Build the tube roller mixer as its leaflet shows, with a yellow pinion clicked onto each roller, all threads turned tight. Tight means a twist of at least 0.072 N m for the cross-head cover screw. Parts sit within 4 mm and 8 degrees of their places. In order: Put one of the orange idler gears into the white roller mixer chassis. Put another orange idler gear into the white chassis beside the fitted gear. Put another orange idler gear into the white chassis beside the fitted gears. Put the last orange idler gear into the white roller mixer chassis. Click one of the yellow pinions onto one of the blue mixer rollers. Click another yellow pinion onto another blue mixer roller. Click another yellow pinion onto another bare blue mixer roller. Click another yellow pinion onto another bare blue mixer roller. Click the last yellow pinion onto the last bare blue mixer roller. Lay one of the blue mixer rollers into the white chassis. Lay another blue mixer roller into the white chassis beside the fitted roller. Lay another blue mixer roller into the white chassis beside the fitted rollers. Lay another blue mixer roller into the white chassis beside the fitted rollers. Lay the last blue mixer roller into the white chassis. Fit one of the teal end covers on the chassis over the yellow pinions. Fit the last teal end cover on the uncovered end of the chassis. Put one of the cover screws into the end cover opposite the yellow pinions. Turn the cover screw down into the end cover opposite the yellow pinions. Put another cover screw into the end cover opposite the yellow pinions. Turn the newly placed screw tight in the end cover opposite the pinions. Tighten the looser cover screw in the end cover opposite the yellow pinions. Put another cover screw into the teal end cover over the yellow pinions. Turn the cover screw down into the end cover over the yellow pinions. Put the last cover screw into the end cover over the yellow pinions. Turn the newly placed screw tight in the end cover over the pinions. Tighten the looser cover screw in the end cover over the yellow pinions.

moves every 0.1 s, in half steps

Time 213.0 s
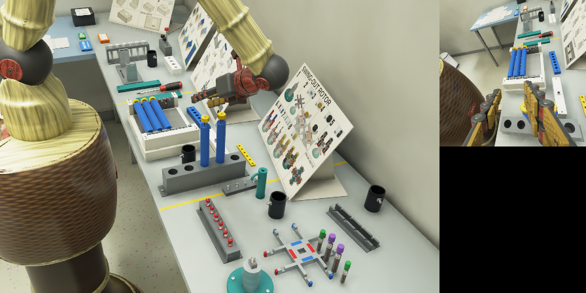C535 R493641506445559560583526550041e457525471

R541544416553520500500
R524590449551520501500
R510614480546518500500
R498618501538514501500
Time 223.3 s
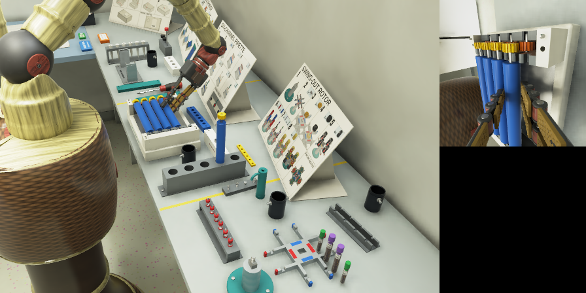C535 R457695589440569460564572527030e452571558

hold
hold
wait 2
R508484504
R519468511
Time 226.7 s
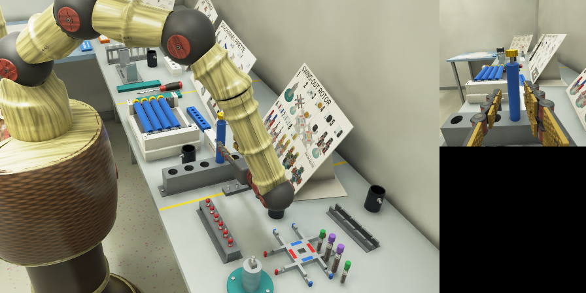C535 R511676498462515591592501538040e484575450

R495510504
hold
hold
R498498501
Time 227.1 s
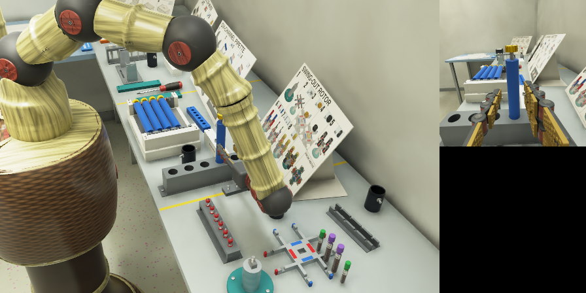C535 R511677499463514592593500537040e484577450

hold
R494498509
R487500525
R480502543
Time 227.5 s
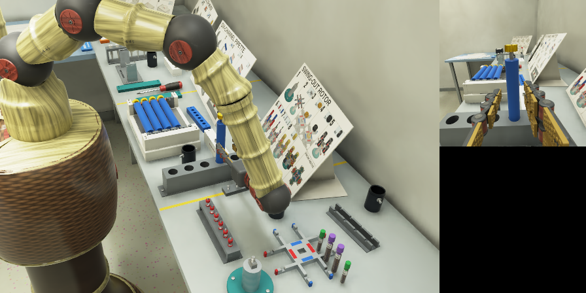C535 R510678502463514592593500538040e484577451

R477504553
R478502550502500499500
R484500535
R489500519
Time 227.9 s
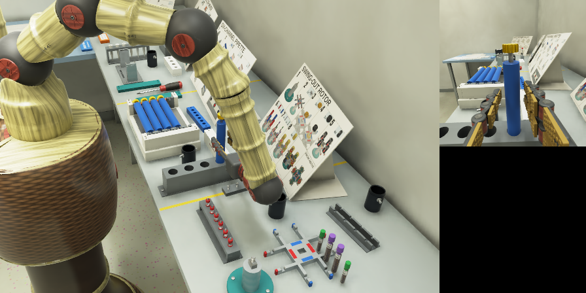C535 R507679510463514592593500538040e485576456

hold
hold
R498496501500500500478
hold
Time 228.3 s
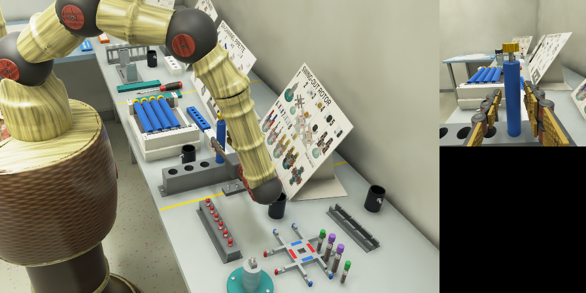C535 R507679511463514592593500538040e485576457

hold
hold
hold
hold
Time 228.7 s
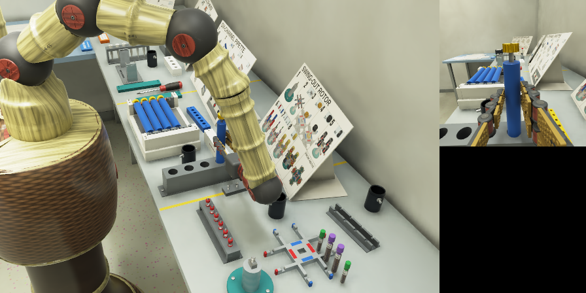C535 R507679511463514592593500538027e485576457

hold
hold
hold
hold
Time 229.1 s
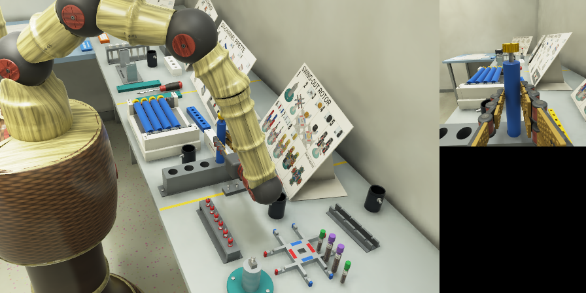C535 R507679511463514592593500538027e485576457

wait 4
R495498504
hold
R495498504
hold
hold
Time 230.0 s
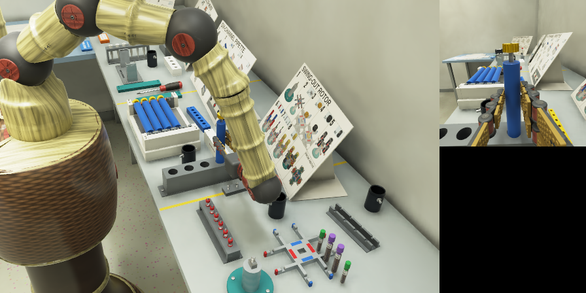C535 R506679511463514592593500538027e485576457

R497480502
R497458502
R498428501
R496410501
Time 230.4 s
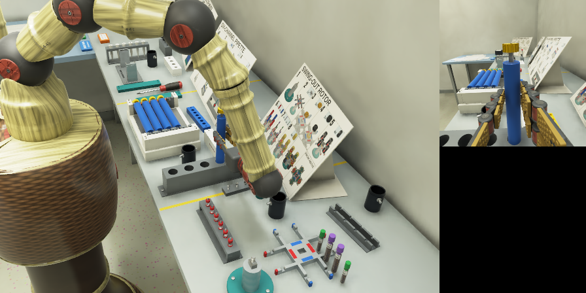C535 R506672511463514592593500537027e483570458

R497408500500500500500
R497422500
R498444501
R498464501
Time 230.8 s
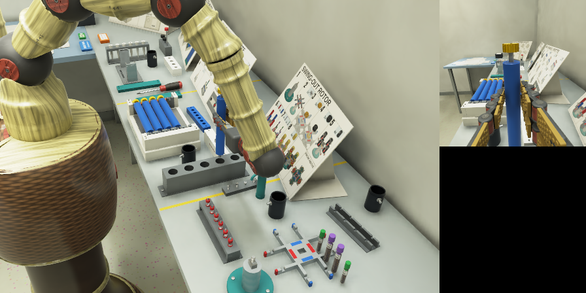C535 R506657511463514592593500537027e478557458

R498482501
hold
R498496501
hold
hold
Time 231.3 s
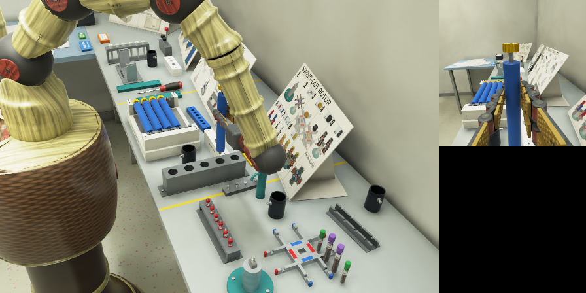C535 R506655511463514592593500537027e478556459

R496480501
R496460505497500500500
R494434525489496499500
R486422551477490500500
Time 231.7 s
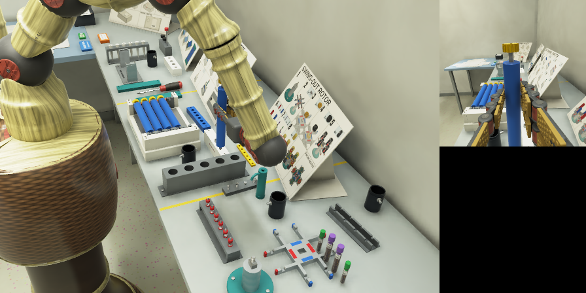C535 R506649512463516591593501538027e475549460

R479436587462484499500
R470466612450478501500
R464492624443476501500
R460504622443478501500
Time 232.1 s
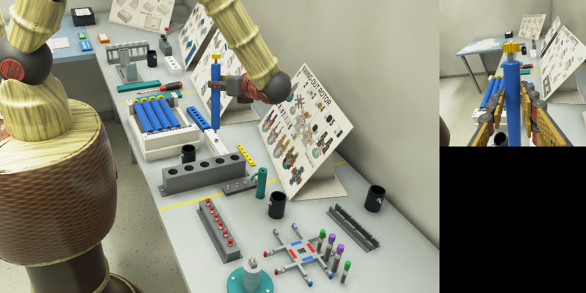C535 R501641533451543576587515548027e466532479

R455514615442478499500
R448522610442478499500
R443532607442478499500
R441540603444478500500
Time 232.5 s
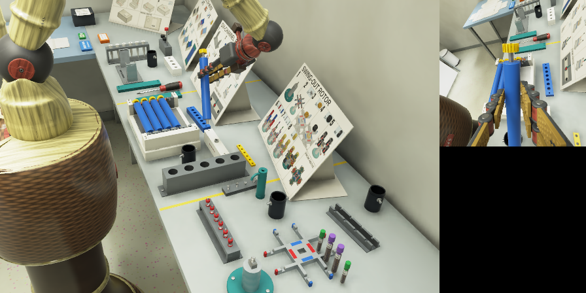C535 R492646556441568544579536550027e459527501

R437548599444478500500
R438554593444478500500
R433560587443478501500
R434562581444478500500
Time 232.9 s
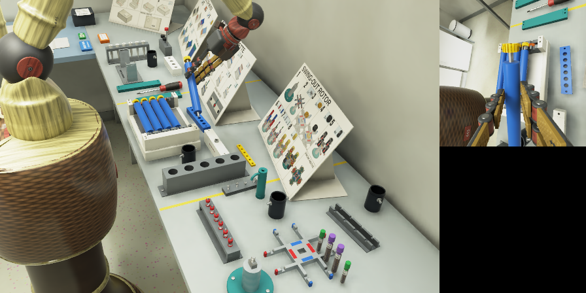C535 R480657575437577504571556544027e457536526

R434566571447480500500
R437568563452482499500
R447574549460486500500
R460574536470488500500
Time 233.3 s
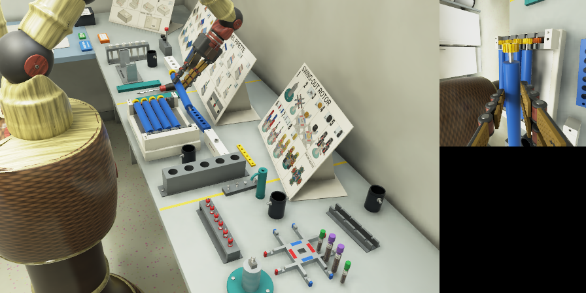C535 R468672590438572469566569531027e454555550

R473570518483494501500
R486560505490496500500
R494542499497500500500
R499526498
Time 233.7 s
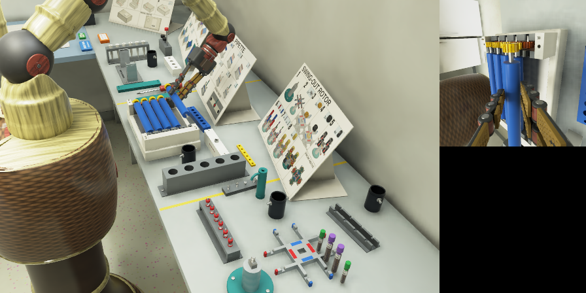C535 R464685592439568460564572526027e454569558

R499510498
hold
hold
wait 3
R501496494
